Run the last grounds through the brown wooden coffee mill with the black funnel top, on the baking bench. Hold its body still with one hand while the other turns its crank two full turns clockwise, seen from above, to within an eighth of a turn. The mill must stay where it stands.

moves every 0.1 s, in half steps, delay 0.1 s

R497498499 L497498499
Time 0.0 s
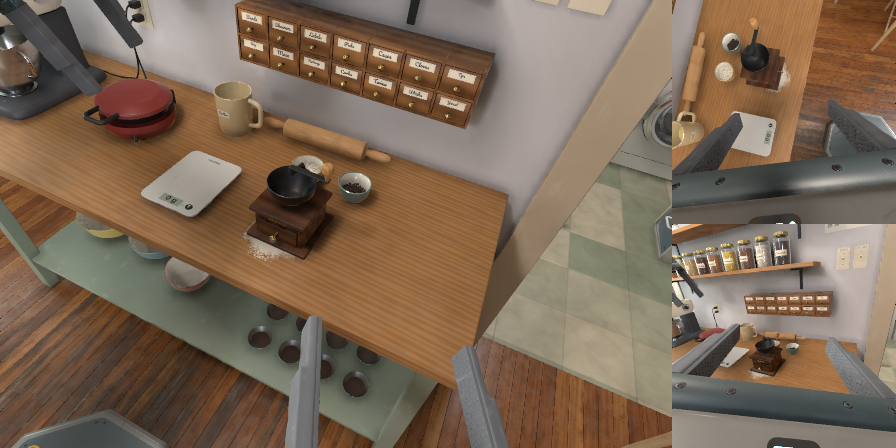C546 R519576289501507600597524497128e458623192 L424573393543590503491507401128e322500433

R497504499 L497504499
R497516499e502518503 L497516499e504516499
R497534499e502536503 L497534499e504534499
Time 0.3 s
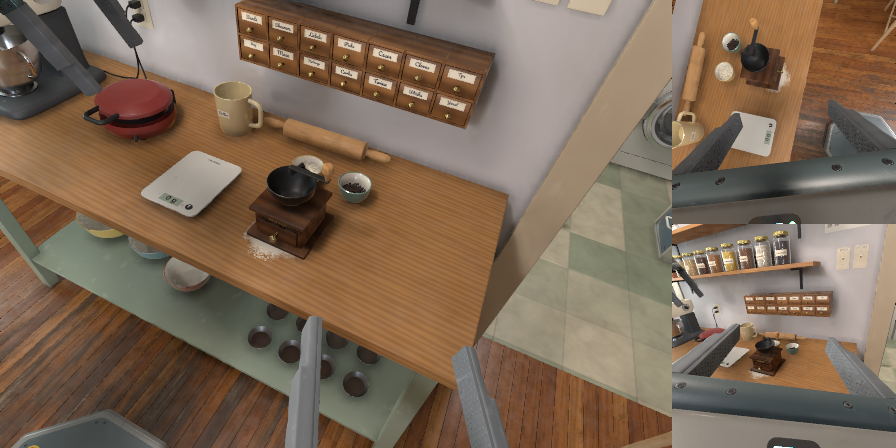C546 R519576289501507600597524497128e458623192 L424573393543590503491507401128e322500433

R499554498e499554503 L499554498e506550501
R499564498e498560501 L499564498e506558501
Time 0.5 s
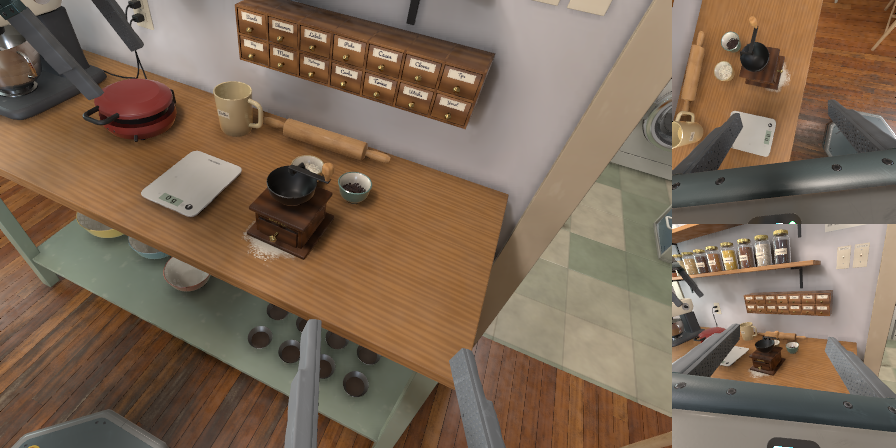C546 R519578289501507600597523497128e457625192 L424575393543590503491507401128e322502433

R499566498e497564502 L499568498e507560503
R497562499e499562503 L496562498e506560501
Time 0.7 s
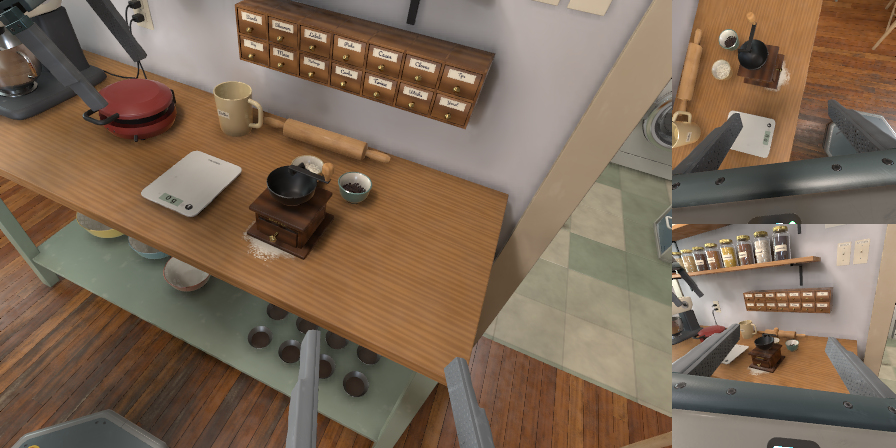C546 R519583289501507600597523497128e457629192 L424580393543590503491507401128e322506433

R496560498e499560503 L496560498e503558501
R496552498e504556502 L496552498e502556499
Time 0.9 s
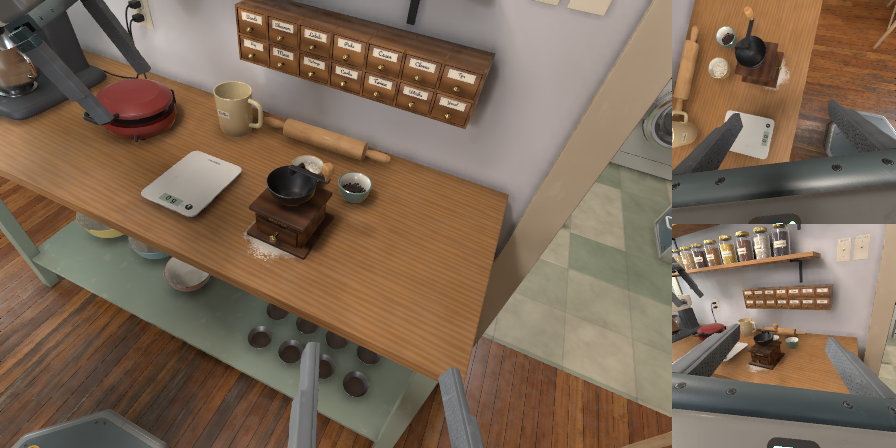C546 R519588289501507600597524497128e457634192 L424585393543590503491507401128e322511434

R496540498e508548502 L497540499e501550497
R499522498
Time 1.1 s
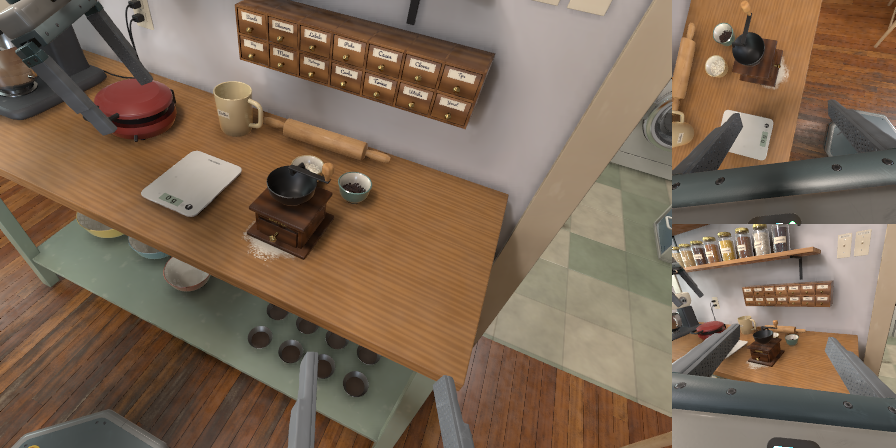C546 R519593289501507600597524497128e457639192 L424590393543590503491507401128e322516434

hold
hold
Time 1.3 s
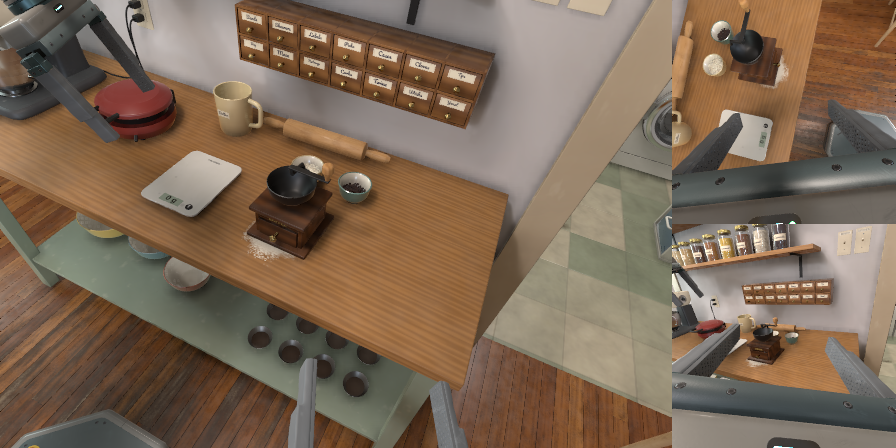C546 R519595289501507600597524497128e457642192 L424592393543590503491507401128e322519433

hold
hold
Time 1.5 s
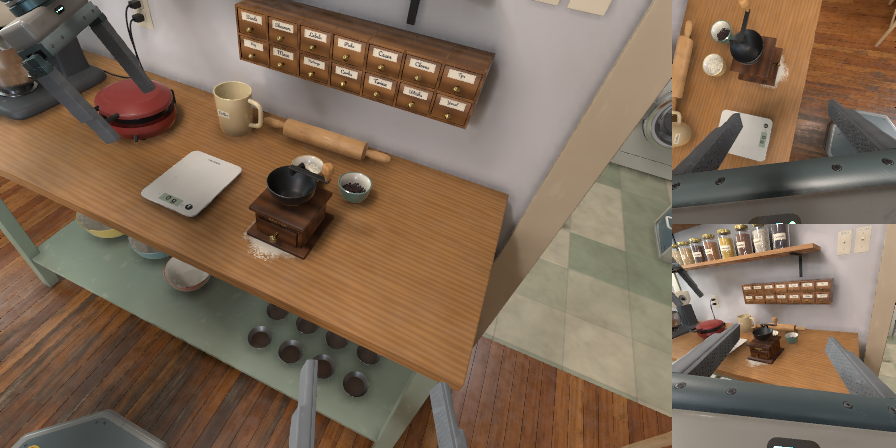C546 R519595289501507600597524497128e458643192 L424593393543590503491507401128e322520433

R497498499e502486477
Re500466450
Re502446427
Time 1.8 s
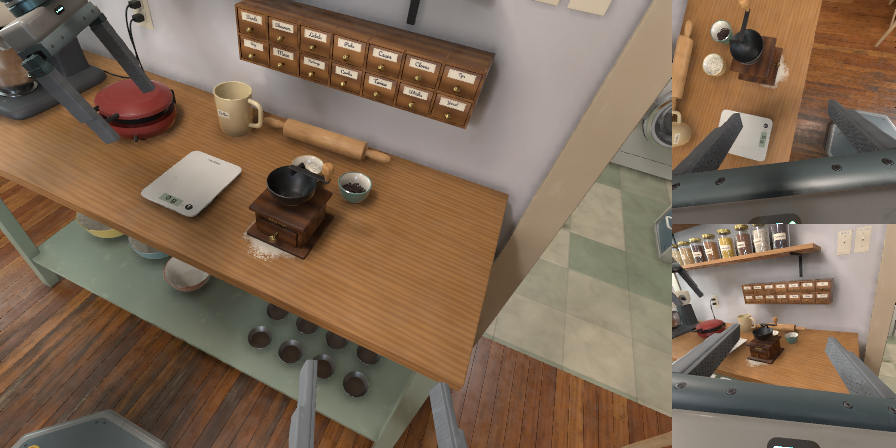C546 R519596289501507600597524497128e458642192 L424593393543590503491507401128e322520433

Re501434418
Re502428420
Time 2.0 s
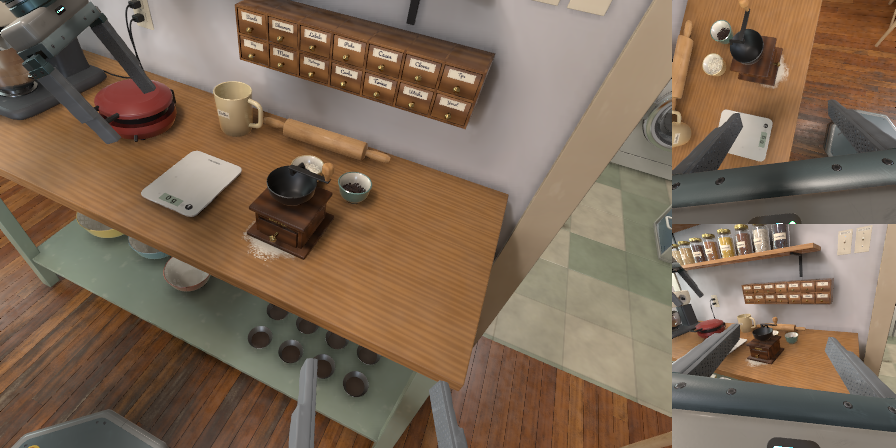C546 R519595289501507600597523498128e458639186 L424593393543590503491507401128e322520433

Re504426426
Re504424433
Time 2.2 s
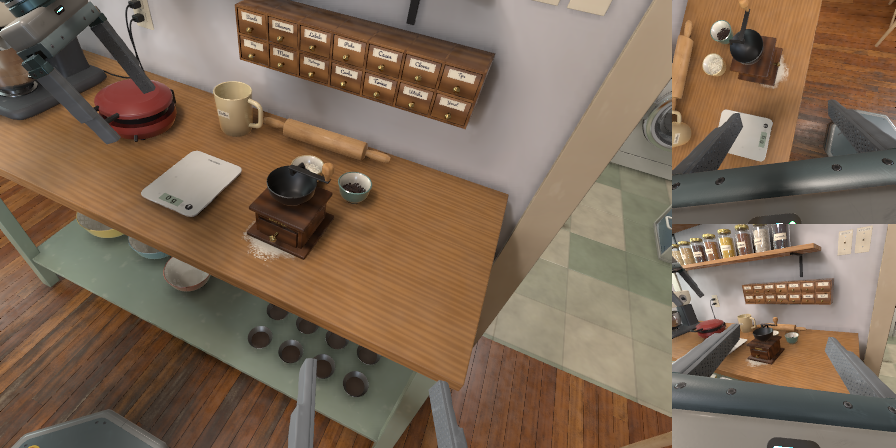C546 R519595289501507600597523498128e458633180 L424593393543590503491507401128e322520433

R499500498e504424440
Re504424447
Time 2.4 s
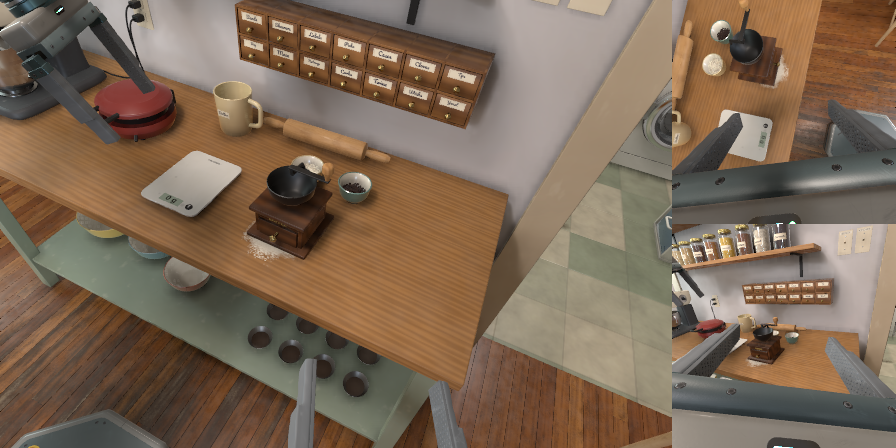C546 R519595289501507600597523498128e458628174 L424593393543590503491507401128e322520433

Re505426453
Re505428461
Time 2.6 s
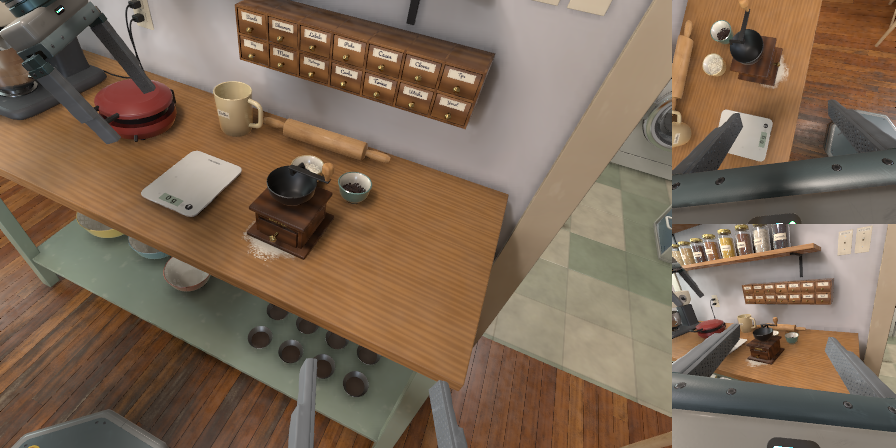C546 R519595289501507600597523498128e458622170 L424593393543590503491507401128e322520433

Re507430467
Re507430471
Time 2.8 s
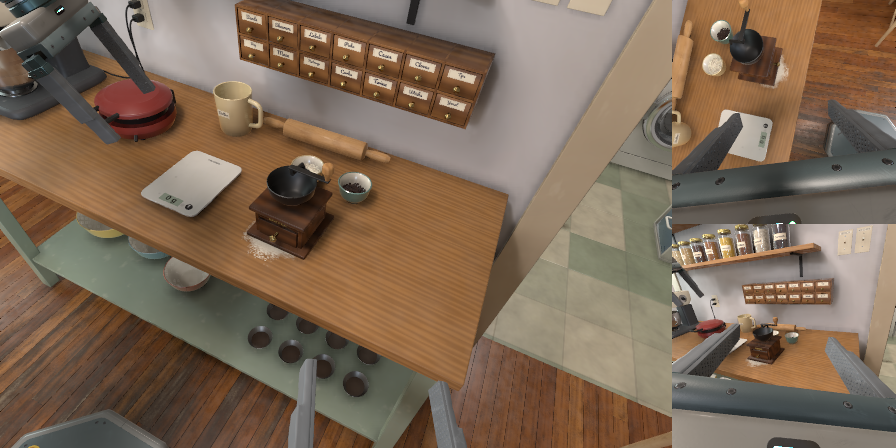C546 R519595289501507600597523498128e459616166 L424593393543590503491507401128e322520433

Re509434477
Re506440480
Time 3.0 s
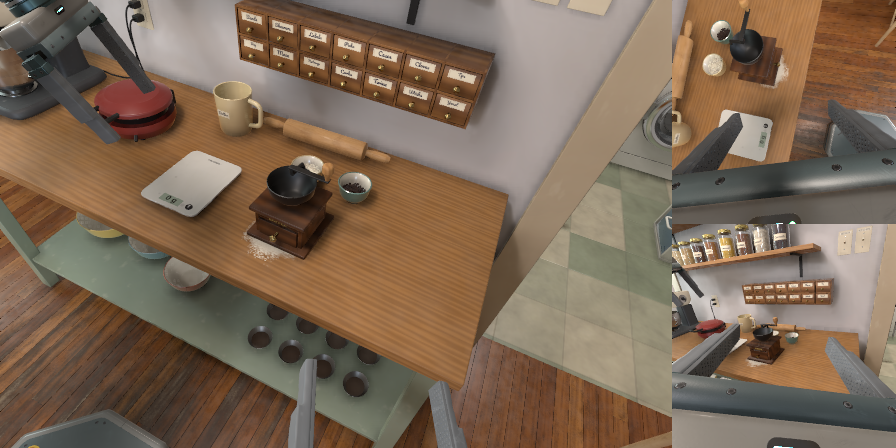C546 R519595289501507600597523498128e459611164 L424593393543590503491507401128e322520433

Re505442482
Re508440487
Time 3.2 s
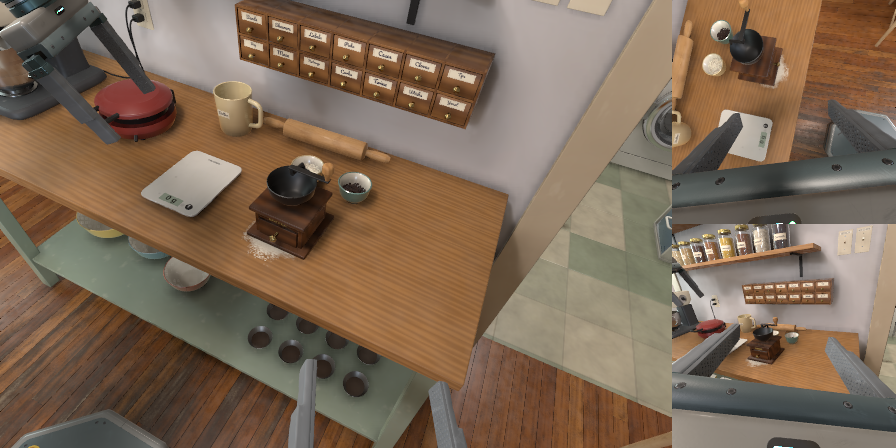C546 R519595289501507600597523498128e459606162 L424593393543590503491507401128e322520433

Re507442488
Re505448489
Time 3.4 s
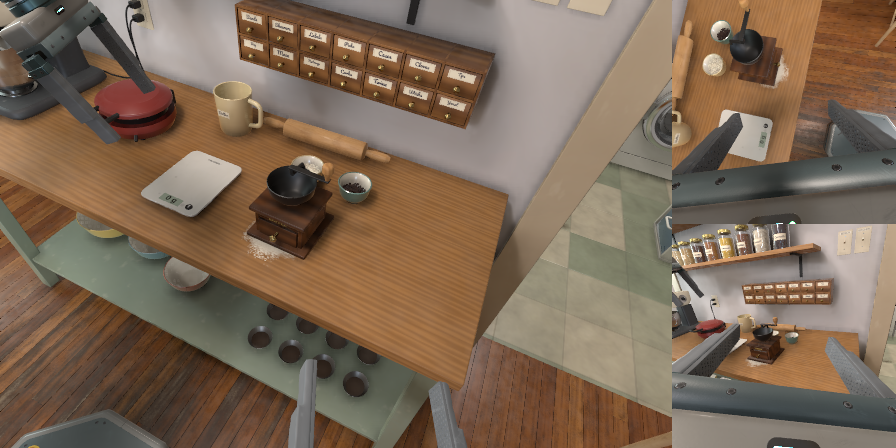C546 R519595289501507600597523498128e460601161 L424593393543590503491507401128e322520433

Re508446495
Re506450494
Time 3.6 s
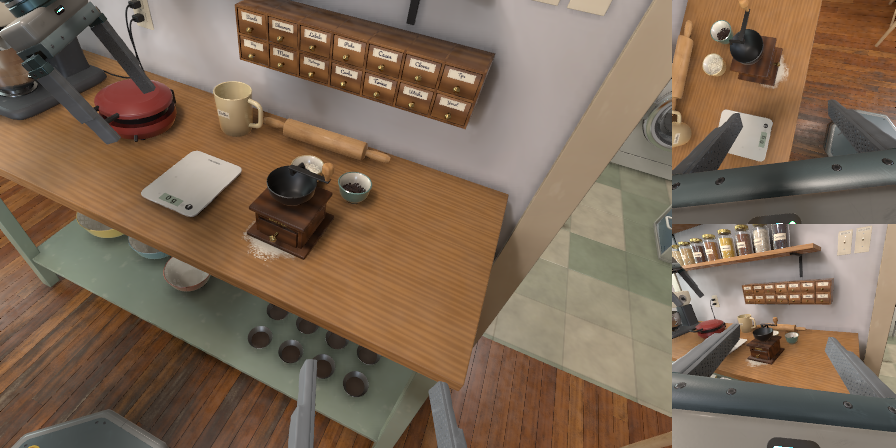C546 R519595289501507600597523497128e460597160 L424593393543590503491507401128e322520433

Re508448497
Re505452497
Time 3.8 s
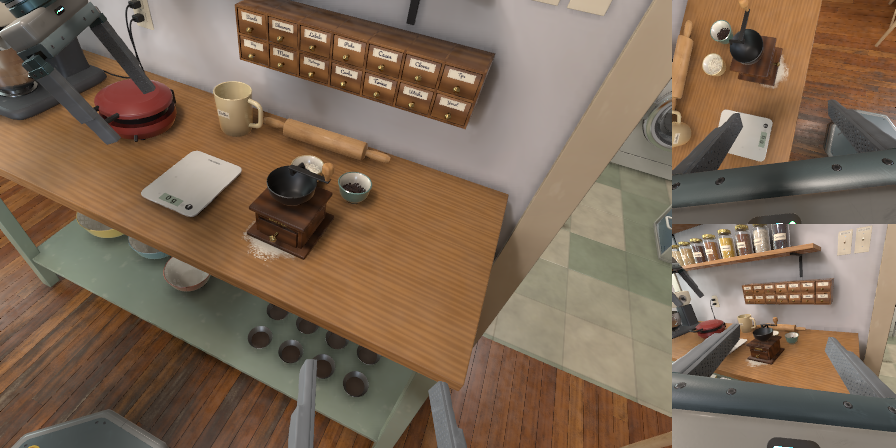C546 R519596289501507600597523498128e460593159 L424593393543590503491507401128e322520433

Re507452500
R497500502e509452503 L499498498500500500460
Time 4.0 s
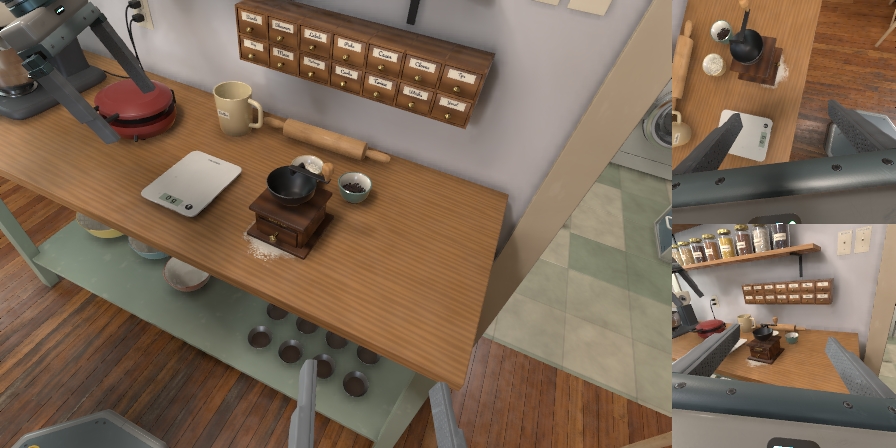C546 R519596289501507600597523497128e461589159 L424593393543590503491507401128e322520433

R491504515499502498500 L508500502500498500460
R485510532496504498500 L521500503499498498460
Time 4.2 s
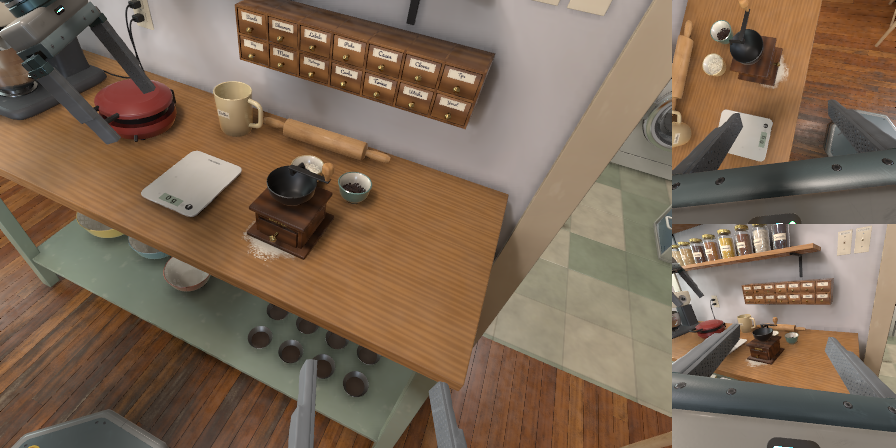C546 R519596289501507600597523498128e461585158 L424593393543590503491507401120e322520433

R474518555495508496500 L540502507498496497474
R464528576492510496500 L554504510499494496500
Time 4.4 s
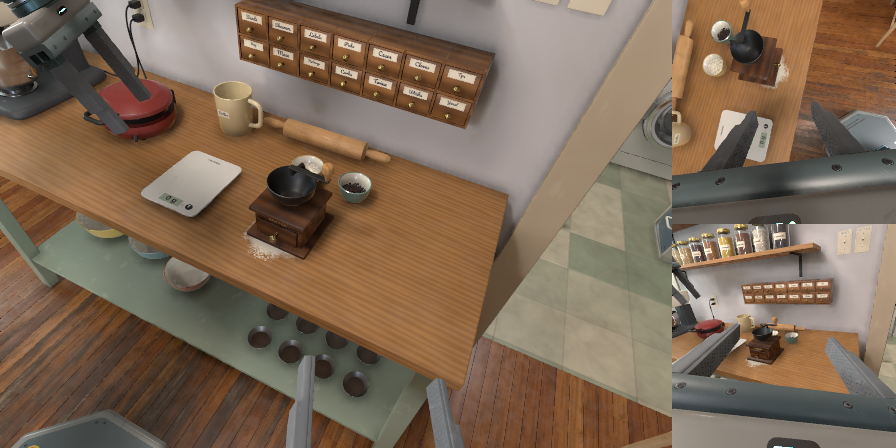C546 R518596291502507600597523497128e462583159 L425593393543590503492507401080e323519433

R452540598492512496500 L570506512499492496500
R445550613489512495500 L581506514498490494500
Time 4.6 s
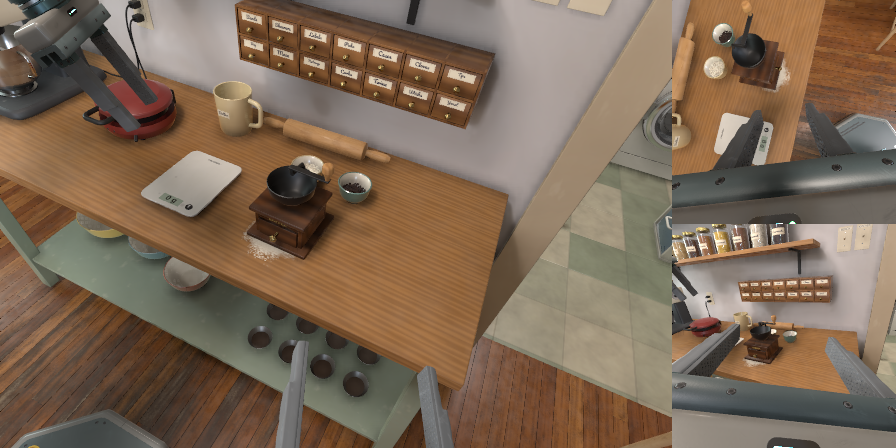C546 R516598296504509599597522494128e463583160 L429593394544590503493507400064e326517432

R439558619489514495500 L588506514498490494500
R436562621488514493500 L592506516498490494500
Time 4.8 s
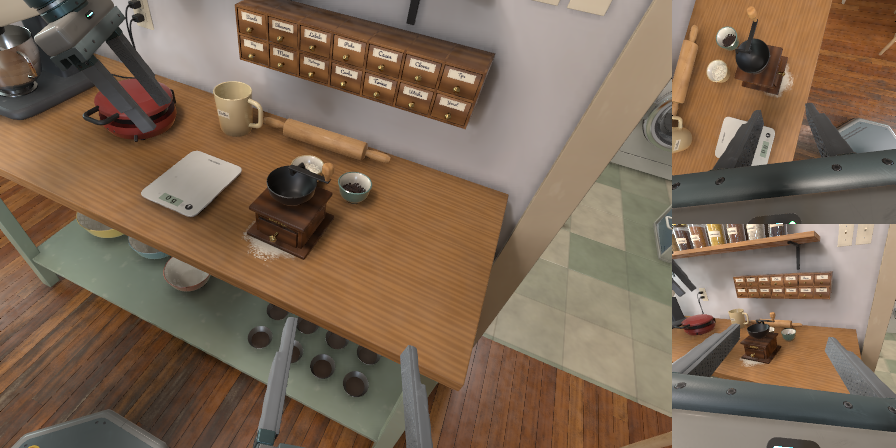C546 R512602304508511599597520490128e466584164 L435594395545589504496507400064e332514431

R434566618488514493500 L592508516497490495500
R433568616490514492500 L592510516496490493500
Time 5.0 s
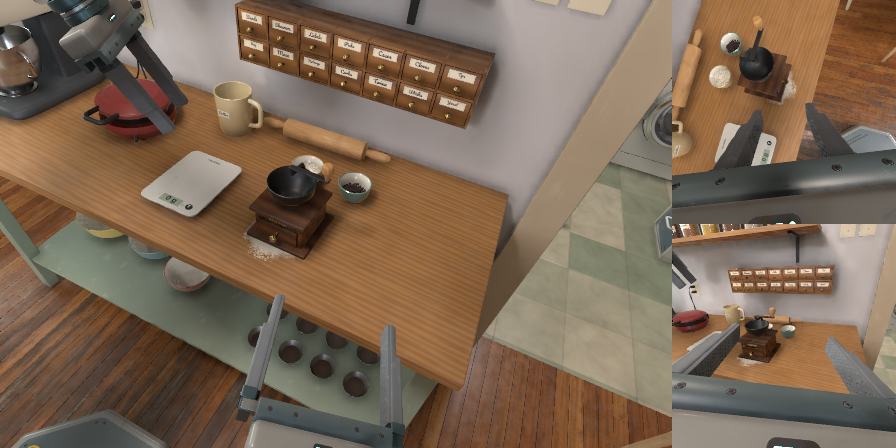C546 R508607314512514598597519486128e470585169 L443594396546589505498506400064e338512429

R434572615491514494500e557526606 L590512517497490492500
R434574615491514494500e556534619 L592512516497490492500
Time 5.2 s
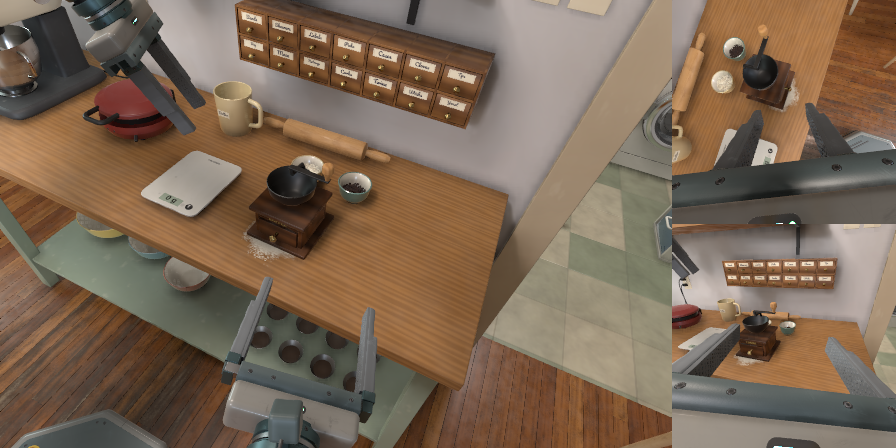C546 R503612323516517597597516482128e474585176 L450595397546588505501505400064e345510428

R436578614489512495500e553540628 L591512515498490494500e587504493
R436580611489512495500 L591514515498490494500e587524505
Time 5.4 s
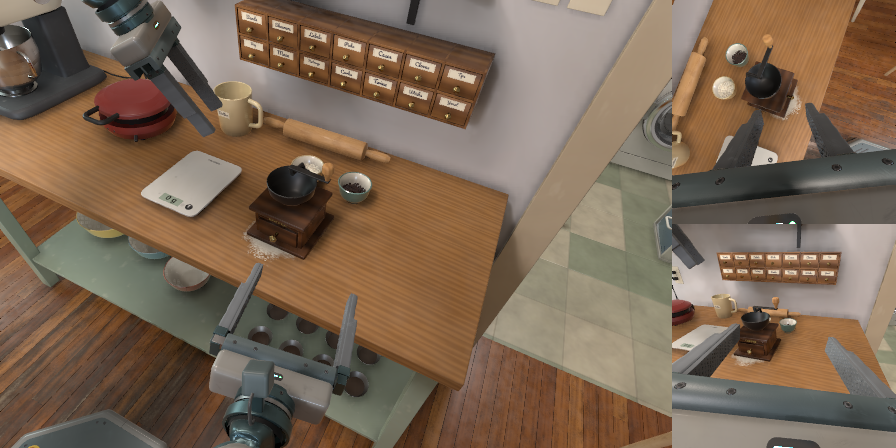C546 R498618332519518596596514478128e479587184 L457596399548588506504504400064e351509427

R438580613489512495500 L591516515498490494500e585530506
R439582612489512495500 L589518516498490494500e583538510
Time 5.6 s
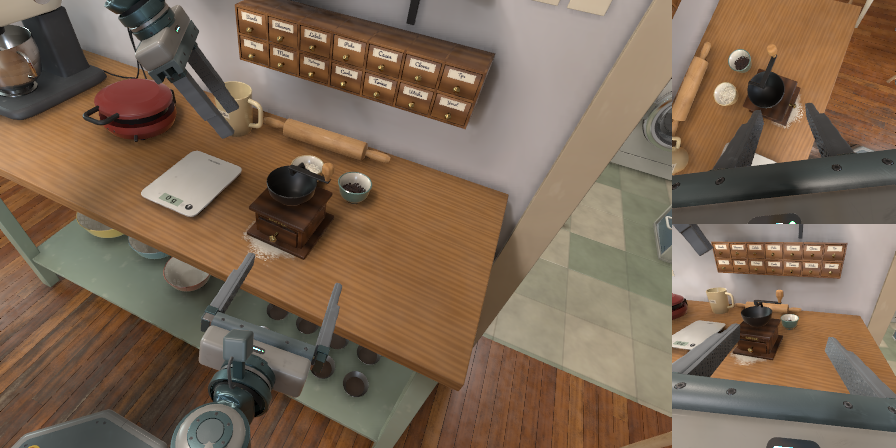C546 R494624341523521595596512474128e483590194 L464597400548587507507504400064e357510427

R442582612491512494500 L589520516498490494500e582542508
R443584609491512494500 L588522514498492494500e582540504
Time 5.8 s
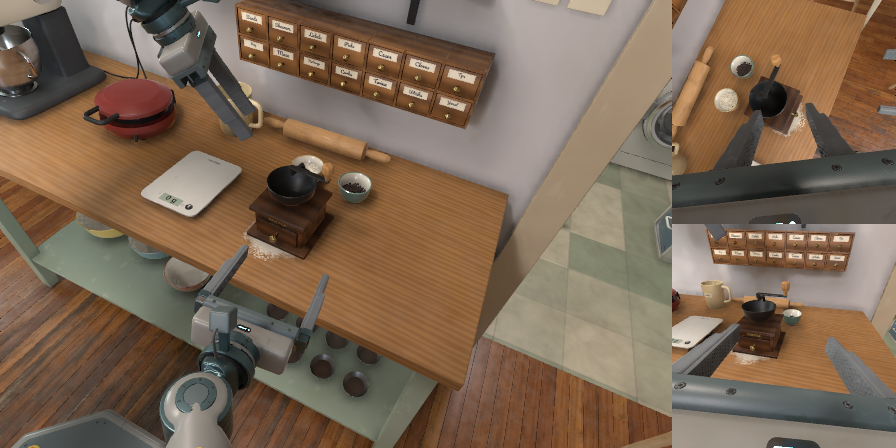C546 R489630350526523594595510471128e486595205 L471599401549587508510503401064e364512427

R445586610491512494500 L588526514498492494500e581540499
R449586612491512494500 L588530514498492494500e579548503
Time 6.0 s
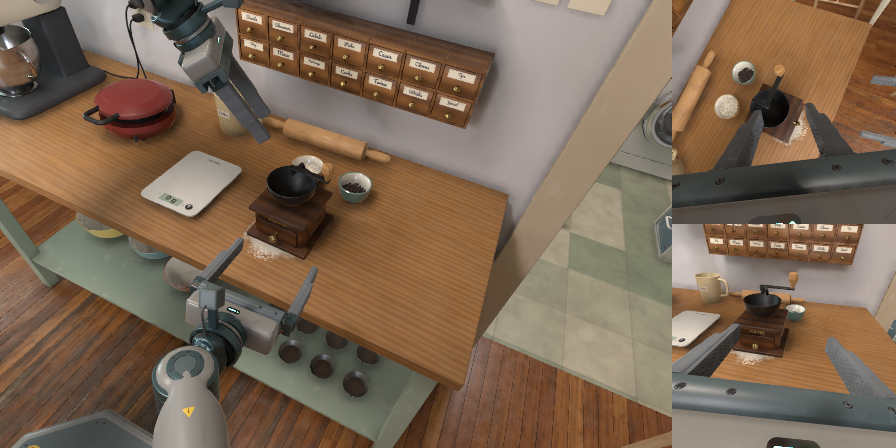C546 R485637359529525592594508468128e487600217 L478601402550586508512503401064e370515428

R455588613491512494500 L585536513498492494500e579550501
R459588613492512496500 L581540514498492494500e576546496
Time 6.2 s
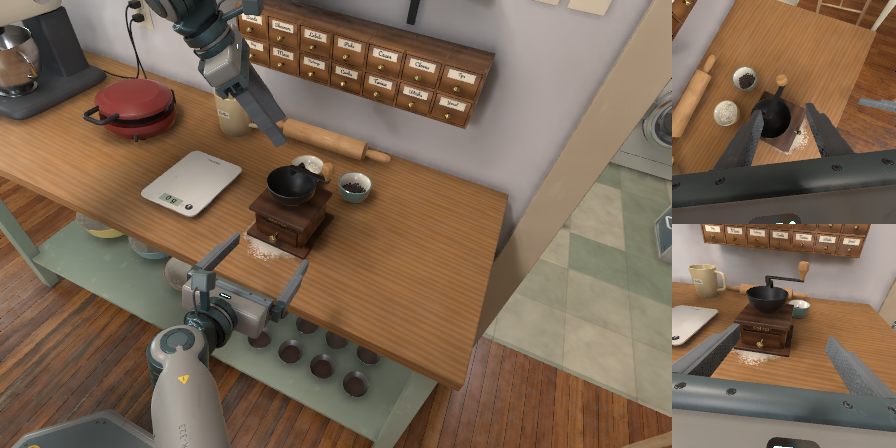C546 R481644367533526591593506465128e486605228 L485603404551586509514502401064e376518428

R469582606492510496500 L573542512498492494500
R480574597493510497500 L560542508
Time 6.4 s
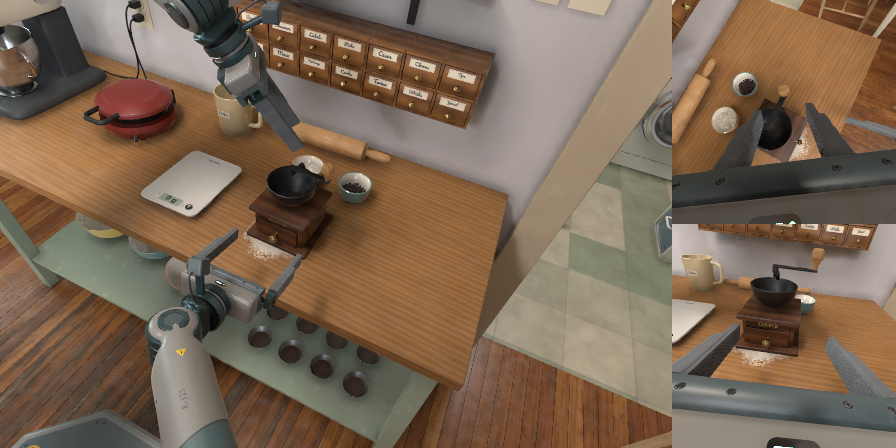C546 R478651376536528589592504462128e484610240 L492606405552585510516501401064e381522428

R493558581493508497500 L548538504499496496500
R500548565 L535532503501496497500
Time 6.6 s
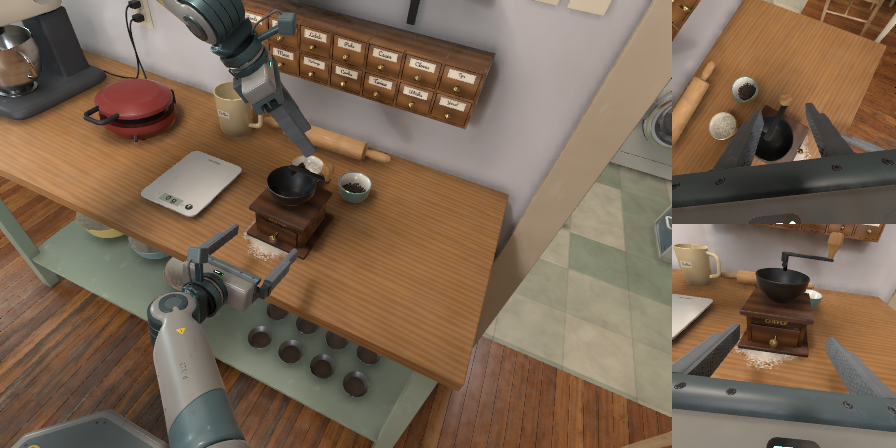C546 R477657385539529588591502459128e482615250 L497610406553584510518500402064e386524427

R506534549496504498500 L524526501
R506524534 L516520499
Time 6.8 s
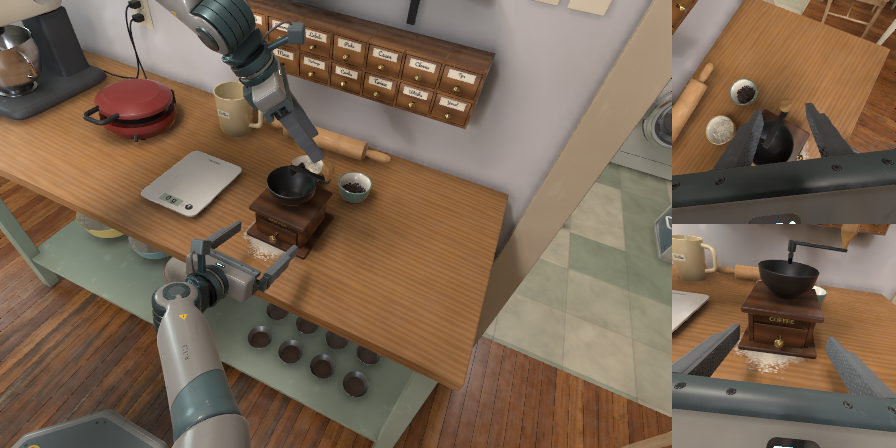C546 R477662391540530586590501457128e479617256 L501613407553584511519500402064e389526426

R503512519 L509512499
hold
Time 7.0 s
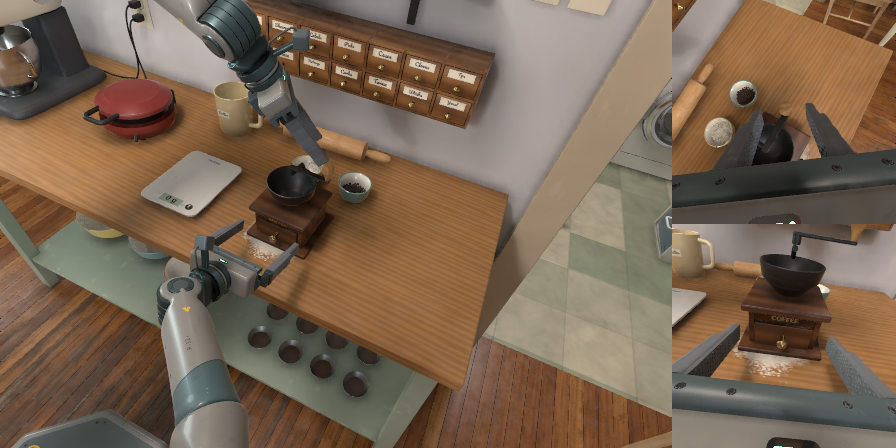C546 R477664394541531586590500457128e478619260 L502615407553584511520500402064e391527425

hold
hold
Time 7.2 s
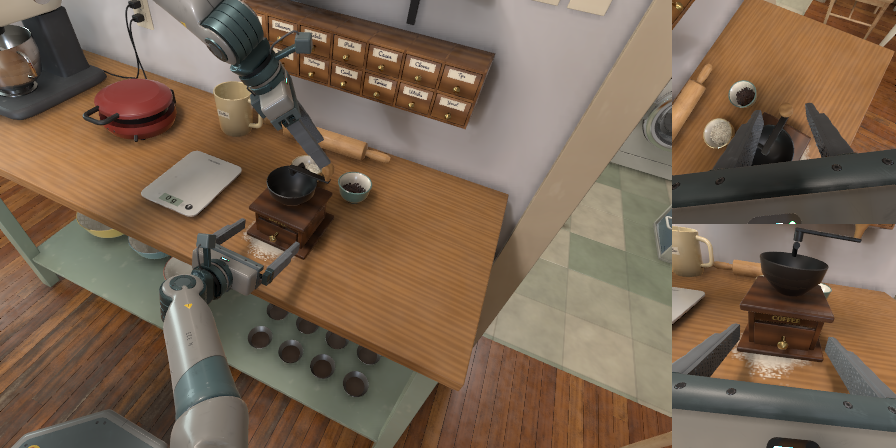C546 R477665395541531586590500457128e477619261 L503616407553584511520500402064e392527425

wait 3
R499496496 L497496495
L496496493
